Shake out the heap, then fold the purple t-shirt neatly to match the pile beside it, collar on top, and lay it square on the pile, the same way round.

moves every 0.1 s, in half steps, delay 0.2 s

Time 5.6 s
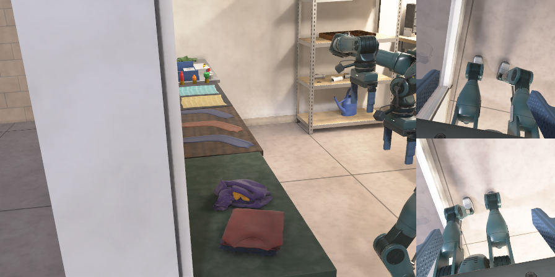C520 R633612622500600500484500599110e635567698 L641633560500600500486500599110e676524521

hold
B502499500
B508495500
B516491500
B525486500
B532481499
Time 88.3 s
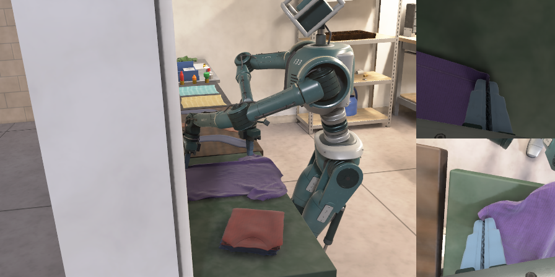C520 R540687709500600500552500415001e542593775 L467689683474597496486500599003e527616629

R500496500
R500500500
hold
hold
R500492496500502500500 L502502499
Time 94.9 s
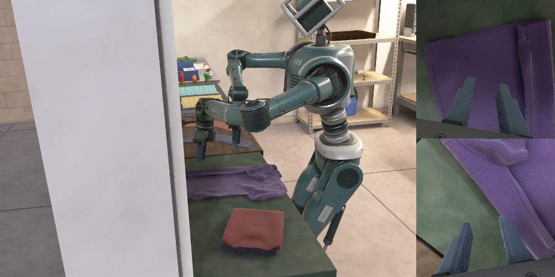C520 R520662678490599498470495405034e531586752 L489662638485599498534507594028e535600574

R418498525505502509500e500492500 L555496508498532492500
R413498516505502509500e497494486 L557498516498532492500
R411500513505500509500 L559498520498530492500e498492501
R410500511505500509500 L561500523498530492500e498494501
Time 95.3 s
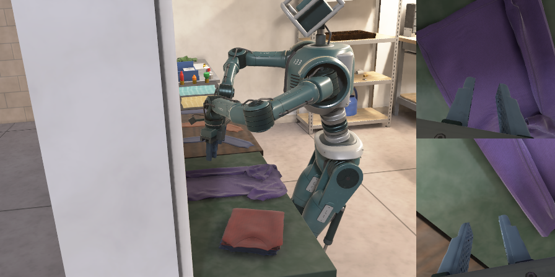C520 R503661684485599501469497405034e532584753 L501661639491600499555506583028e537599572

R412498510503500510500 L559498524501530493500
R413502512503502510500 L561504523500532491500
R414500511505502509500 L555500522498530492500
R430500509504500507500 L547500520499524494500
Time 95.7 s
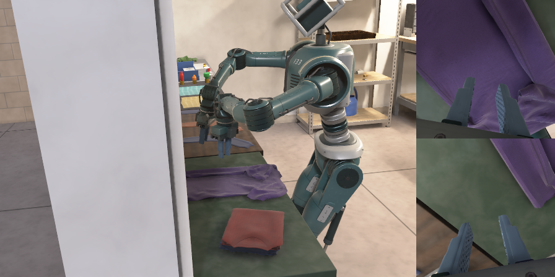C520 R481661687478597505469498405034e531585748 L515661644497600500574502567028e537599572

R450500505501500506500 L535500513500516496500
R473498501 L517500506501508497500
R491498500501500502500
R500500500 L500500500
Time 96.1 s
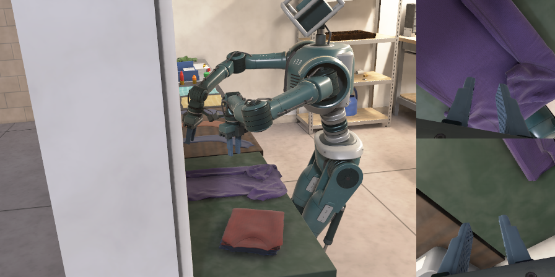C520 R473661688475597506469498405034e530587744 L521661647499600500581501559028e536600573

L500500500499500498500
hold
hold
B500500501
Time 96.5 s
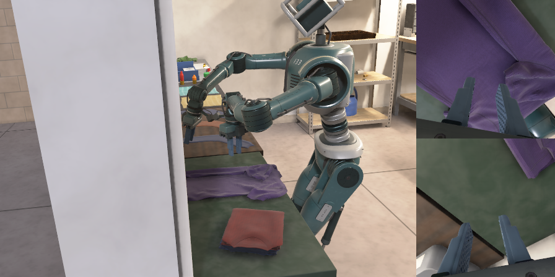C520 R473661688475597507469499405034e530587743 L521661647500600499581500559028e535600574

B499503509
B499508523
B499514540
B499518554
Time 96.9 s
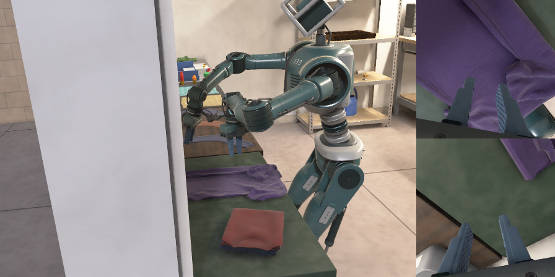C520 R472661680475597505473498404034e528587740 L522661641500600499578500562028e539600570

B498521563
B498523569
B498524570
B498522567
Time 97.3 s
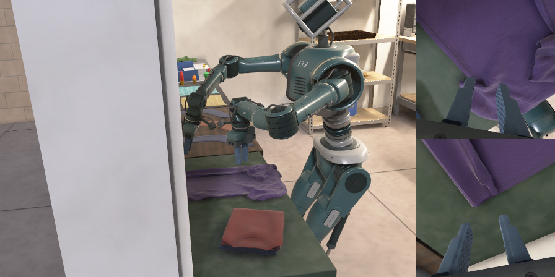C520 R473661649474597501489499401034e518587715 L529661618500600500567500574028e558600550

B498520560
B499516548
B499511534
B499505517
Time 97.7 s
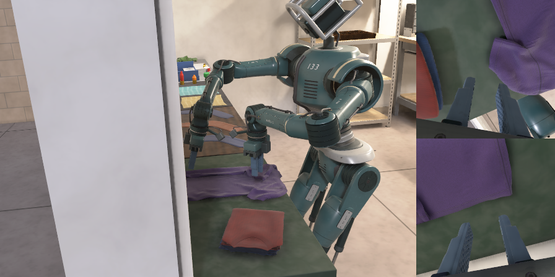C520 R481661615474597497507499400034e513587688 L541661595500600500553500585028e582600533

hold
hold
hold
hold
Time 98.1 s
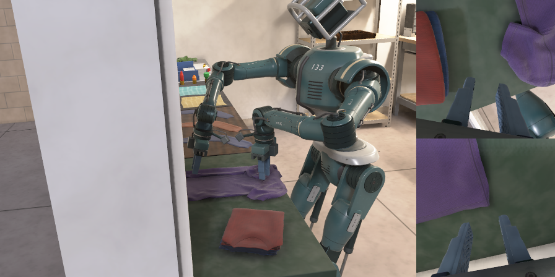C520 R482661611474597496510499400034e512587684 L543661592500600500550500586028e586600531

hold
hold
R497508499 L498508508500500500496
R492516498 L495518516
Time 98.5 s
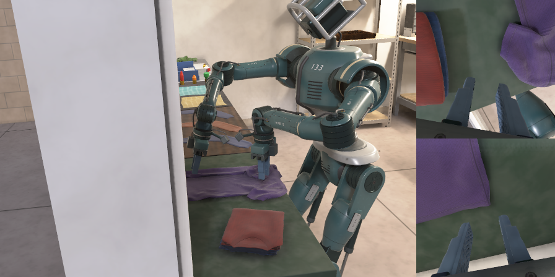C520 R482661611474597496510499400034e512587684 L543661592500600500550500586028e586600531

R488528495 L492528527
R485536494 L490534535
R483538494 L489538538
R481538495 L489538538
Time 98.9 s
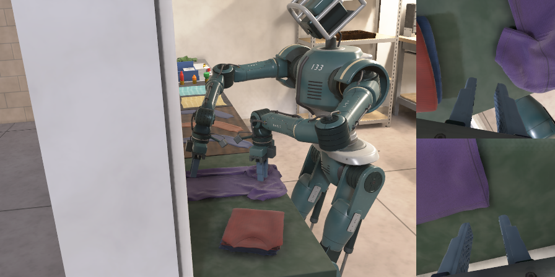C520 R480667609474597496510499400034e513591682 L542667598501600500550500586024e582603535

R483538494 L489538538
R484538495 L491536537
R486530496 L491530530
R489522497 L494522522
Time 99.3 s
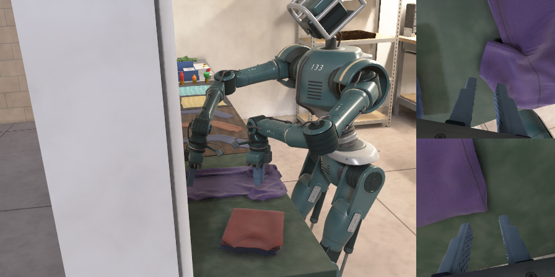C520 R477674608475597496510499400034e515597678 L540674605501600499551500586024e576608541

R495516498 L497518511
R499516498 L499516503
R500520500 L500522500
R500526500 L500526500
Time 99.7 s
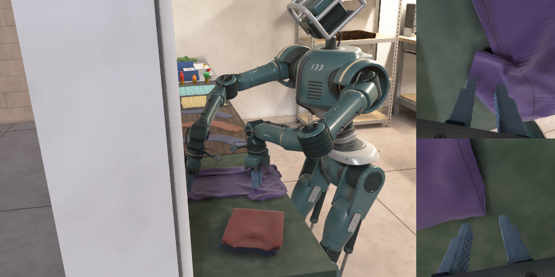C520 R475678608475597496510499400034e516600677 L539678608500600500550500586024e574611543

R500528500 L500530500
R500528500 L500528500
R500528500 L500530500
R500528500 L500528500
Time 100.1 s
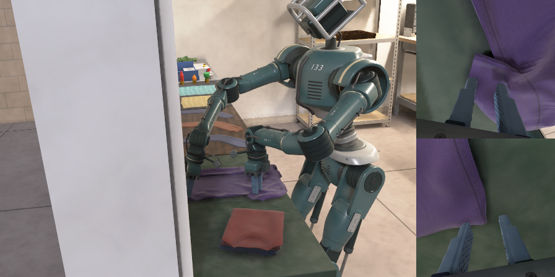C520 R475684608475597496510499400034e517604675 L539684608501600500551500586024e575614544

R500522500 L500524500
R500518500 L500516500
L500508500
hold
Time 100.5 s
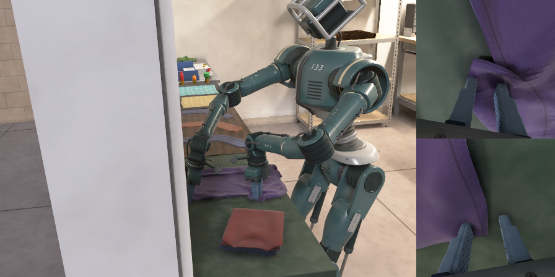C520 R475689608474597496510499400034e519607674 L539689608500600500551500586024e575616545

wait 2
R500504500500500500466 L500502500500500500490
L500502500500500500490
L500502500500500500491
L500502500500500500493
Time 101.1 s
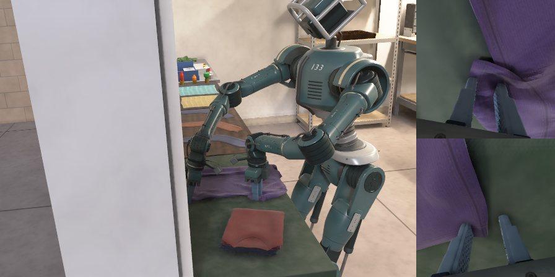C520 R475689608474597497510499400029e519607673 L539689608500600500551500586014e575617545

L499502498500500500495
hold
hold
hold
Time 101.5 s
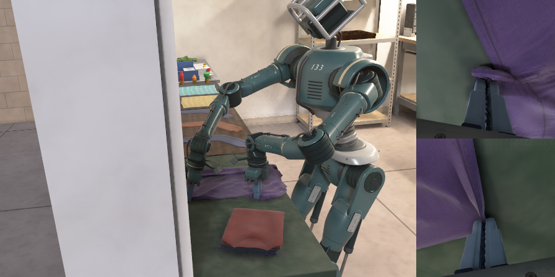C520 R475689608474597496510499400002e519607673 L539689608500600500551500586003e575617545

hold
L502502499500500500490
hold
hold
L499502498
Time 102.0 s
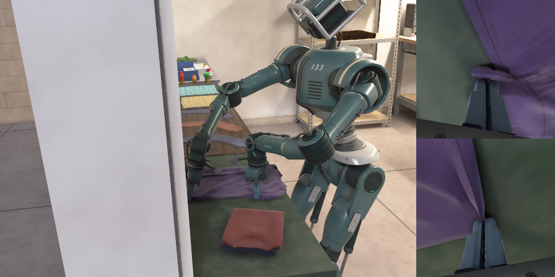C520 R475689608474597496510499400002e519607673 L539689608500600500551500586003e575617545

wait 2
R501500502 L504490500500498500500e498490496
R501494502 L509478500500496500500
R501490502e495486503 L512472500500494500500
R499488503 L515472503502494499500
R499488503 L516472505502492499500
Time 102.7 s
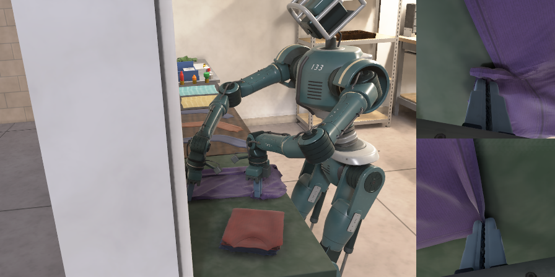C520 R475688608474597496510499400002e518606674 L540686608500600500549500587003e575614544

R500490504 L516474505500490500500
R497488504 L516476505499490498500
R499490503 L516478505499490498500
R501494502 L511486503
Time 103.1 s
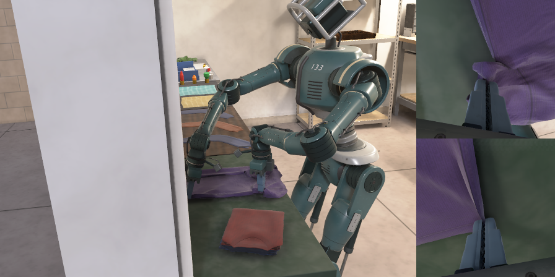C520 R475686609474597496510499400002e517604675 L543681609500600500544500590003e576613542

hold
hold
hold
R499496503 L501492506500496500500
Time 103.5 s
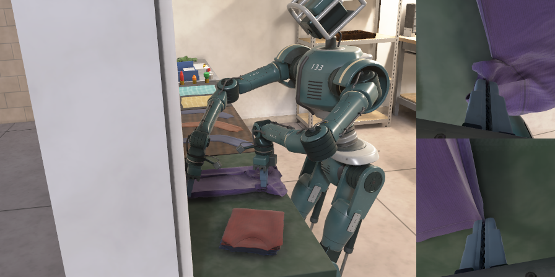C520 R475685609474597496510499400002e517603676 L545678609501600500541500591003e576612542

R498490505 L500484512501492502500
R497484511 L497474520501486502500
R499482514 L497470527500482500500
R498482517 L498472533500480500500
R497484520 L497476536500478500500
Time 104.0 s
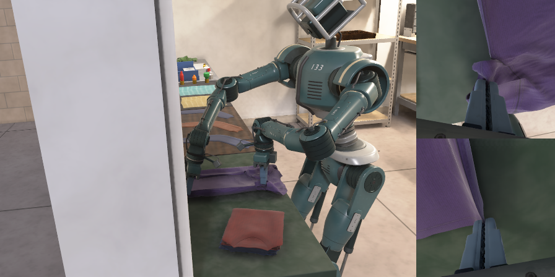C520 R475682611474597496510499400002e515601679 L545674612500600500534500594003e574612544

R497488520 L495482537500476500500
R498490522 L495486537502474499500
R498492522 L498490538502474499500
R498494522 L496494539500474500500e476504531
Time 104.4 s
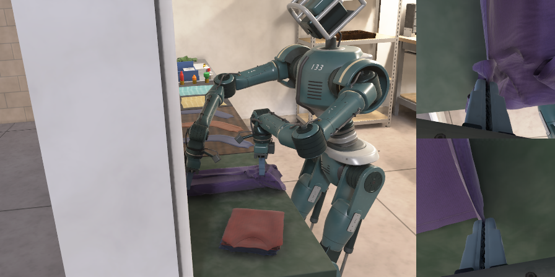C520 R474679615474597496510499400002e513599684 L544670620500600500518500598003e569613550

R498498522 L496498539500474500500
R496500523 L496500539500474500500
R496500523 L496502539500474500500
R497500520500498500500e495490516 L496504539500474500500
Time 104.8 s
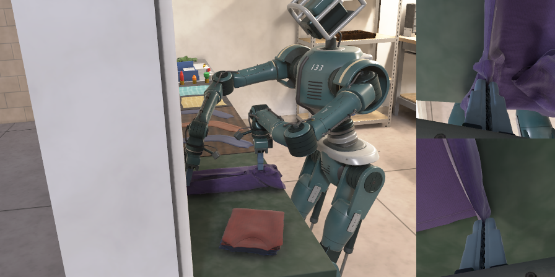C520 R474678620474597496510499400002e512597689 L543669629500600500496500600003e564614557

R498502522 L496508539502474499500
R498504522 L496510539502474499500
R498508522 L496512539500476500500
R496510523 L496516539500476500500
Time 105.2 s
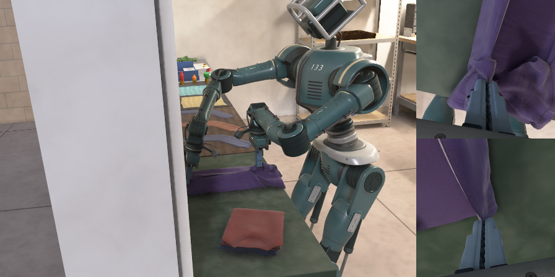C520 R473679625474597496511499401002e511596693 L543670637500600501478500597003e562618564

R498512522 L498520538500474500500
R498512522 L497522536500474500500
R497514520 L496524534500476500500
R498516517 L498528533501480502500
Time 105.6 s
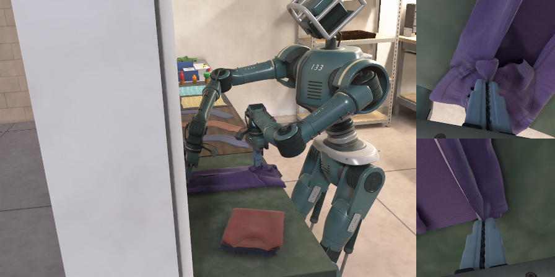C520 R473681629474597496511499401002e511597697 L542673644500600500462500593003e560622573

R500518516 L499532530501482502500
R499520514 L497534524500484500500
R499518510 L498530517502488499500
R498514505 L498522513502492499500
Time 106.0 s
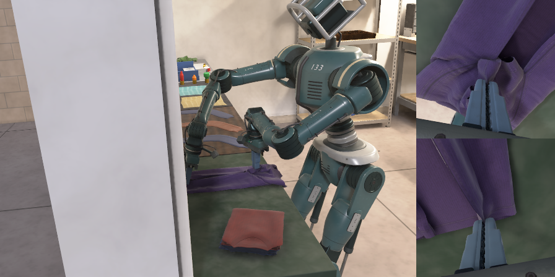C520 R472684632474597496511499401002e511599699 L541680651499600500449500586003e560626579

R499506503 L499512507
hold
hold
hold
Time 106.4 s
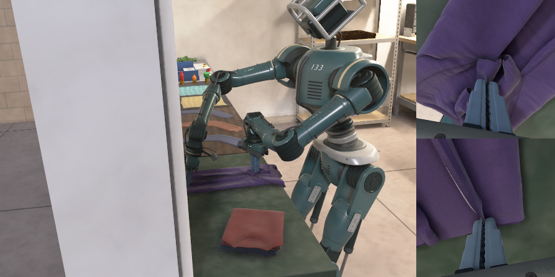C520 R472686634474597496511499401002e511600699 L541684653500600501445499584003e561628581

R498498505500498500500 L496500505
R497498511 L491500512
R496500514 L488498516498498501500
R497500511 L487498514
L491500509
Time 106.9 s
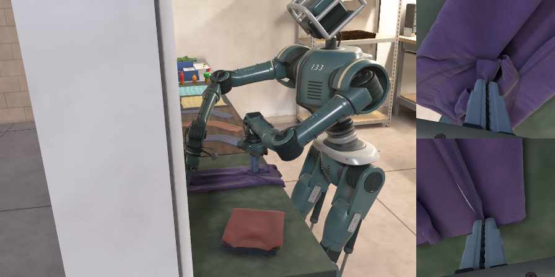C520 R472686635474597496511499401002e511599701 L540684655500600500445500584003e560627583

R499498503 L497500504
Le496492500
hold
hold
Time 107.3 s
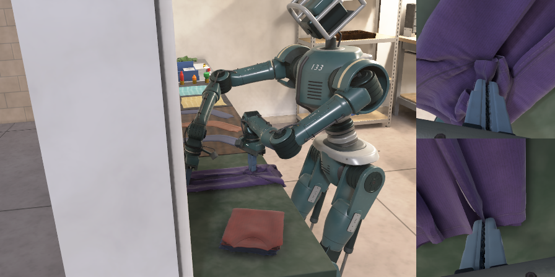C520 R471686636474597496512499401002e511599702 L539683656499600500444500583003e560627584

hold
L500500500
R500500500502500499526 L500500500499500498525
R500500504 L497500504501502497500
R498500508 L496500509
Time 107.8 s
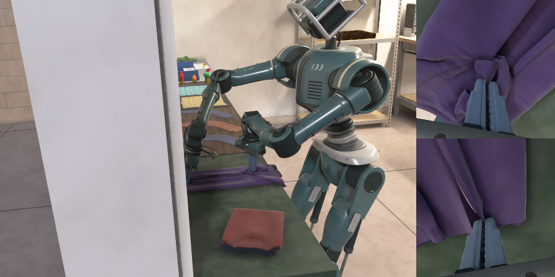C520 R471686636474597496512499401002e511599702 L539683656500600499445500583005e559626584

R496498514 L494498510
R497496515 L493494513
R498492517 L493486516
R499488519 L494480517
